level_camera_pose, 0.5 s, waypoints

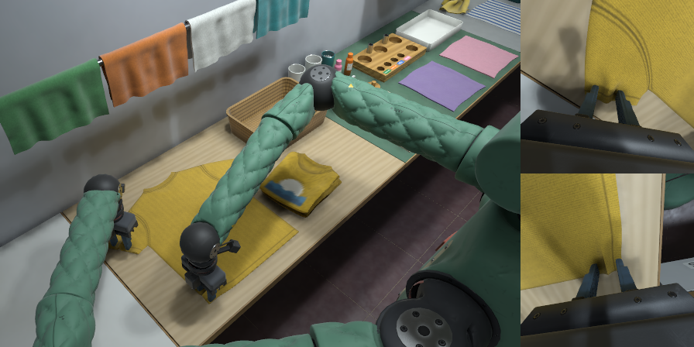R -119 1013 576, 0 100 0, 72 0 -70, 31. L -365 1013 721, 0 100 0, 95 0 -30, 32. Base. Camera 1027, 1 71 70, 100 -2 0
R470753394500600500572500430031 L409753430500600500595500470032 B500500500

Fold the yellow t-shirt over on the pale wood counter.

R470754394500600500572500430028 L409754430500600500595500470029
